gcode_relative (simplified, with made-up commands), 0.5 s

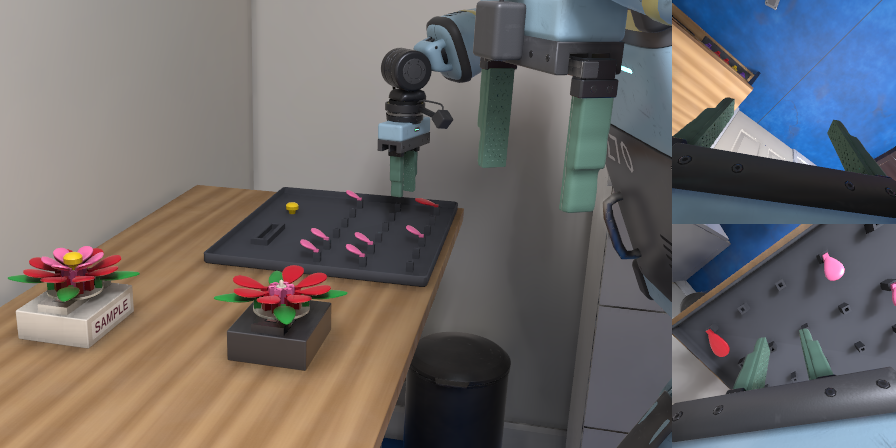R 309 -520 80, -2 2 -100, 56 83 1, 36. L 321 346 331, 1 0 -100, -25 97 0, 110. Base. Camera 475 902 470, -3 -95 -31, -100 3 2

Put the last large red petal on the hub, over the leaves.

T1 G91 G1 X-36.7 Y-81.7 Z-20.0 A0.2 B0.7 C15.6 S36.4
